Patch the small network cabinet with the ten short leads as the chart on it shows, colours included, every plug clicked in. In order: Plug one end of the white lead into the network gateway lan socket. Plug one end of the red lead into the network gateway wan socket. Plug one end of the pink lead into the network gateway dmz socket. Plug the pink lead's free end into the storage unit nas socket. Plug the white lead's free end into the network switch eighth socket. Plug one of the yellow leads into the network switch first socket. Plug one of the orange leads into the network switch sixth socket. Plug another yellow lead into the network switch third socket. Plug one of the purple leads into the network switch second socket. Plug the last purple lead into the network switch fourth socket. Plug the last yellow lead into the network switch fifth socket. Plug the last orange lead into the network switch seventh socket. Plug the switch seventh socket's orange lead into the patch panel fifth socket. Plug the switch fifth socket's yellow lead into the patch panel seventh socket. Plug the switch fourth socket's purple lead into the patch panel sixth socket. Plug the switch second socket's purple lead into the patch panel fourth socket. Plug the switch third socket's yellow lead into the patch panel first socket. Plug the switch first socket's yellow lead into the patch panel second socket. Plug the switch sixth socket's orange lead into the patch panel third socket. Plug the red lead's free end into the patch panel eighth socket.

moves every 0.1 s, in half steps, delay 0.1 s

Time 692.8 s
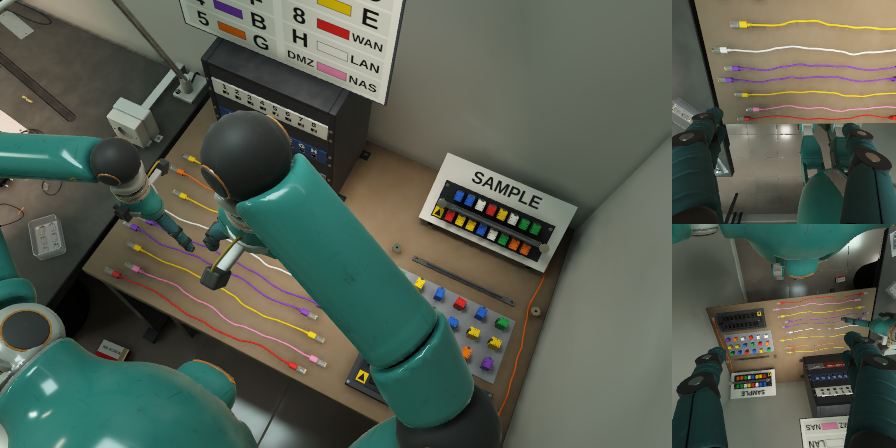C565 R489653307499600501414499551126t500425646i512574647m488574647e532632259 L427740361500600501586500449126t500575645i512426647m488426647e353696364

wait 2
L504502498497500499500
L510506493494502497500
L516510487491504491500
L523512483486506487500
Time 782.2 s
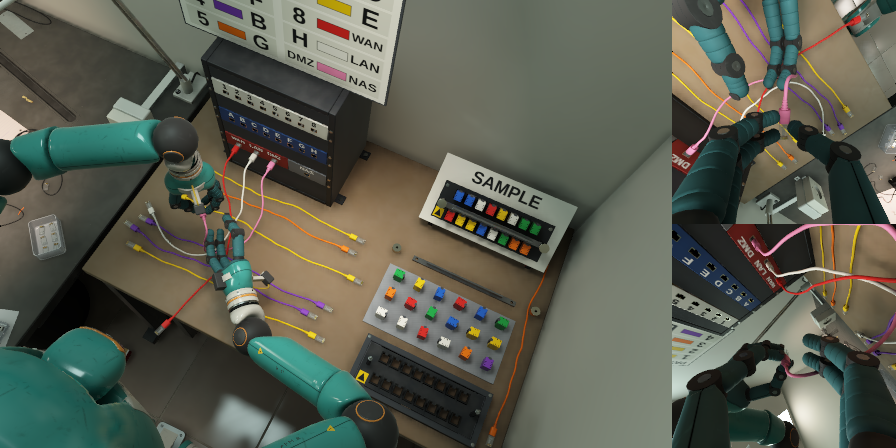C565 R456756368469500595450585483040t500471646i512528647m488528646e522722266 L445749376500600500405500469007t500512646i512488647m488489647e372703369

R462476500503488489500t500505499i500496499m500497499
R461478507504490491500t500501500i500499500m500498500
R467488519502492495500m500498500e488490533
R479494529
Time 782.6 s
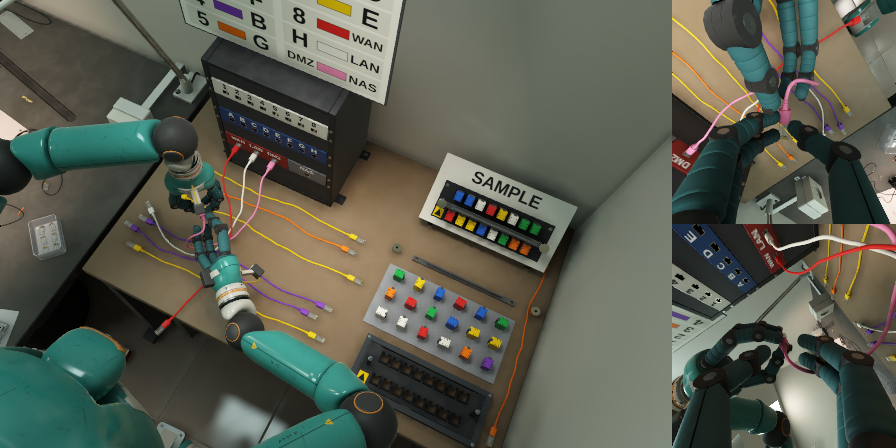C565 R447751369462500592457589482029t500477645i512523647m488523646e521719272 L445749376500600500405500469007t500512646i512488647m488489647e372703369

R488498520
hold
R500500500
hold
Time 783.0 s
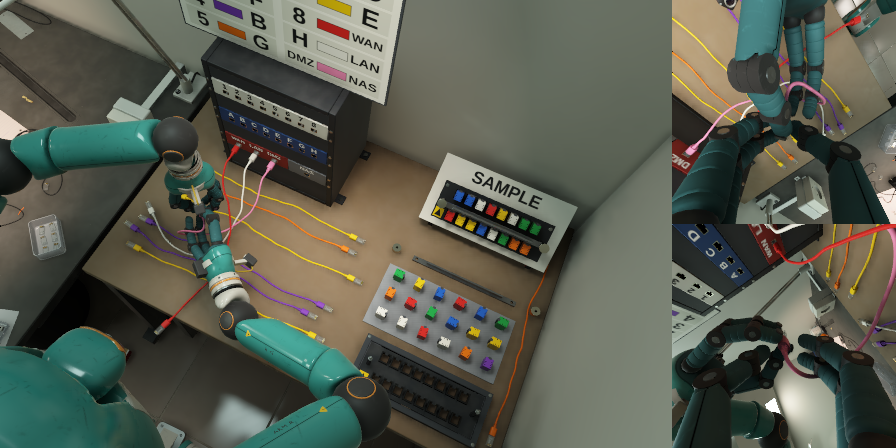C565 R445751372461501592458589482030t500476646i512523647m488522647e520719274 L445749376500600500405500469007t500512646i512488647m488489647e372703370

Rt500509500i500491500m500510500
Rt500522496i500478492
Ri500478491
Ri500479490m500504500
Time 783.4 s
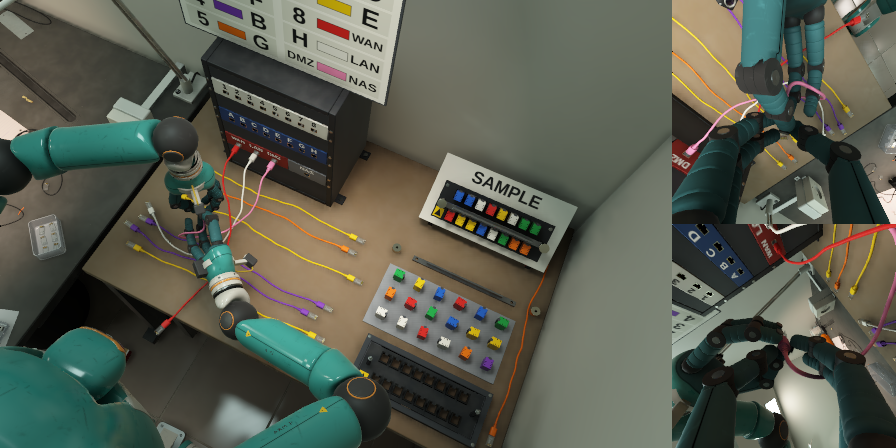C565 R445751372461501592458589481013t500491644i512511644m488531647e520719274 L445749376500600500405500469007t500513646i512488647m488489647e372703370

Rt500512496i500479489
Rt500518493
Rt500520491
Ri500480489 Lt500491497i500507498m500506498
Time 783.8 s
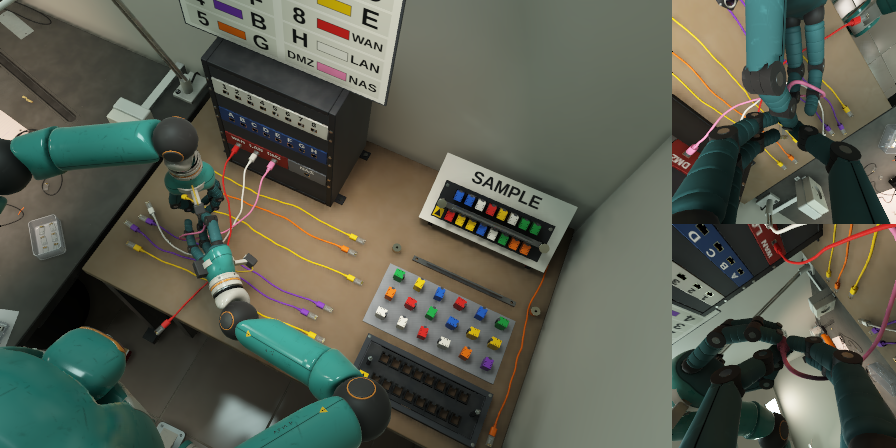C565 R445750372461500592458589482012t500493645i512511644m488532647e520719274 L445749376500600500405500469007t500513646i512488647m488489647e372703370

Ri500479488 Lt500491496
hold
Li500506497
hold
hold
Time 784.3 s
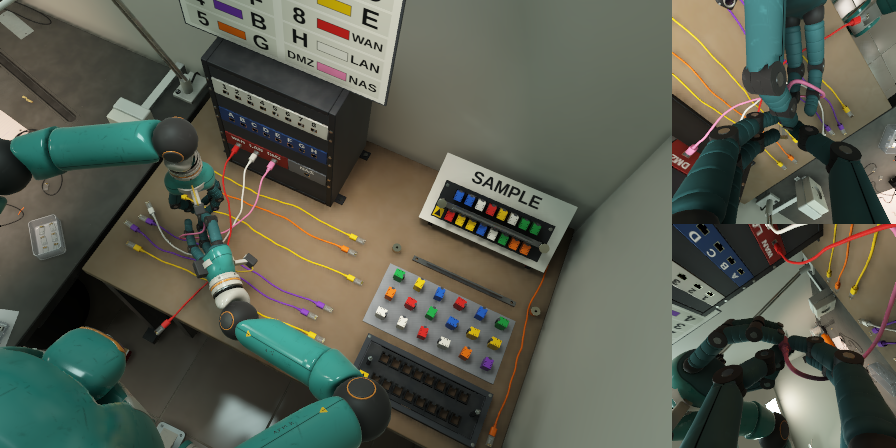C565 R445750372461500592458589482011t500494645i512512644m488532647e520719274 L445749376500600500405500469007t500513646i512488647m488489647e372703370

Lt500495498i500503499m500503499
Lt500500501i500500501m500501500
Lt500502500i500499500m500498500
Lt500502500i500497500m500497500
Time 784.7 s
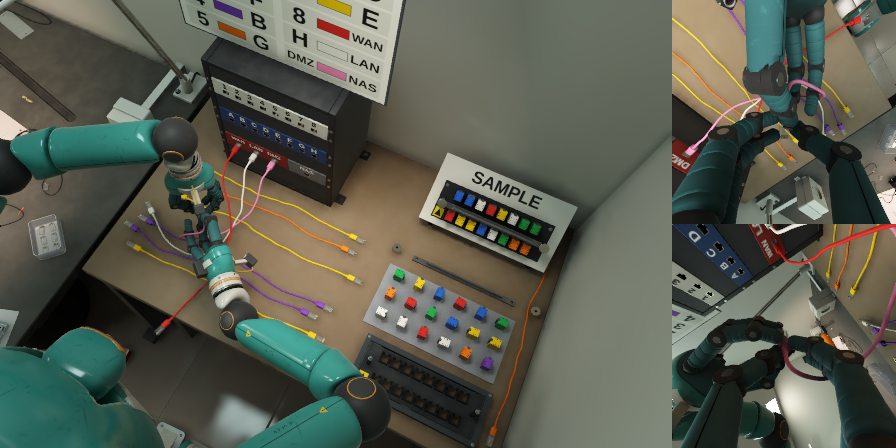C565 R445751372461500592458589482011t500494645i512512644m488532647e520719274 L445749376500600500405500469010t500515647i512487647m488488647e372703370

Lt500503499i500496500m500496500
Lt500507499i500492500m500492500
Lt500510499i500490500m500490500
Lt500507499
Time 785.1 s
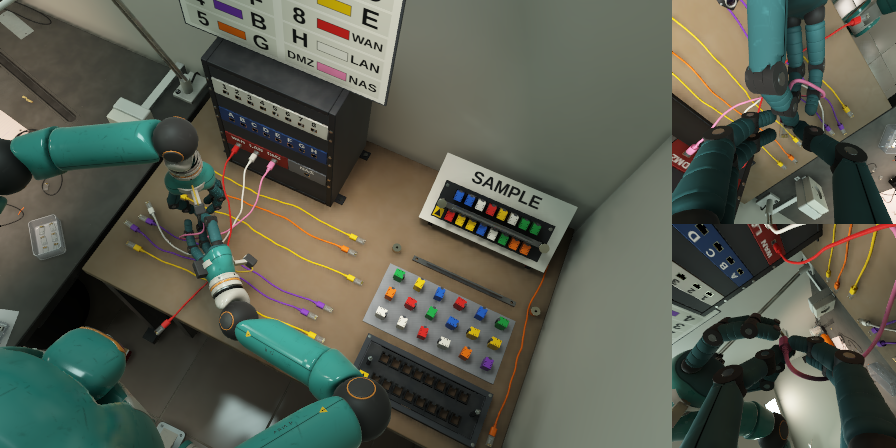C565 R445751372461501592458589481011t500494645i512512644m488532647e520719274 L445749376500600500405500469024t500522646i512481647m488481647e372703370

Li500496500
hold
L500482500
L500450500500502500500m500500499e500458504
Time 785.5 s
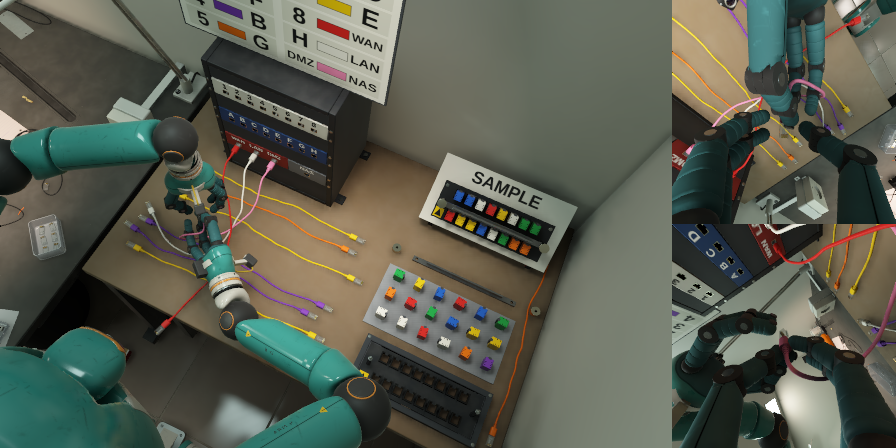C565 R445751372461501592458589481011t500494645i512512644m488532647e520719274 L445748376500600500405500469031t500525645i512477647m488476647e372702370

L491440505500514500500e489444508
L473460509500538500500e473464509
R516506501498506501500 L457486513498554501500
R544512502495514503500 L450500517498560501500
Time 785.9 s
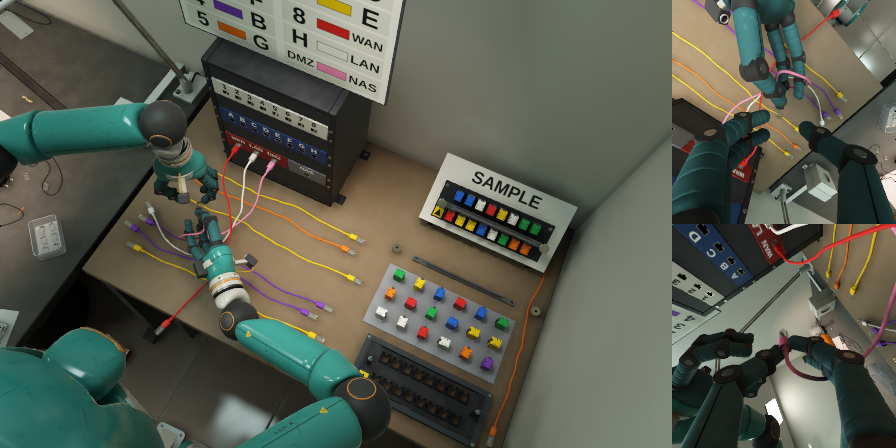C565 R445751372461501592458589482011t500494645i512512644m488532647e520719274 L442739378500600500401500488031t500525645i512477647m488477646e369694371

R571520501488522504500 L450506517498560501500
R587524502487528505500 L452508516498560501500
R595524504487530505500e515484481 L456516516498562501500
R595526504485532506500 L465530514498562501500
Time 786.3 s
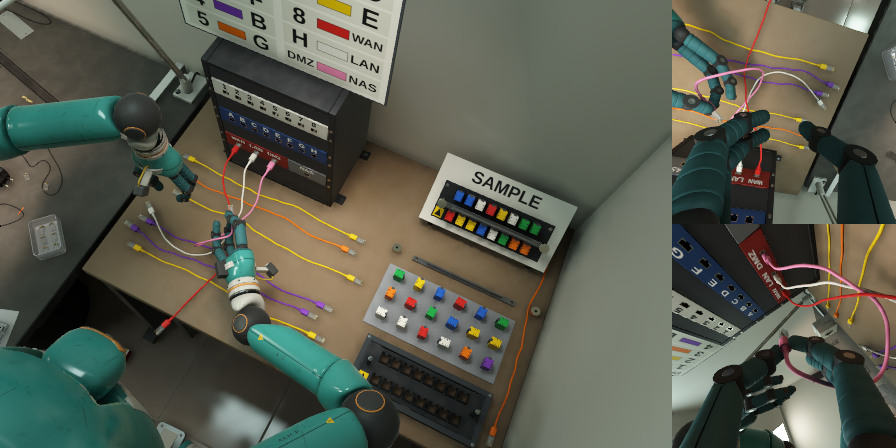C565 R464756372480508598451585483011t500494645i512512644m488532647e523717269 L430741382500600500408500539031t500525645i512477647m488477646e357695373

R594526507485532506500 L475540513498562501500
R594526507485532506500 L482546514498560501500
R582520527486530503500 L484548513499560498500
R561510560486528503500e484484547 L482548514499562498500
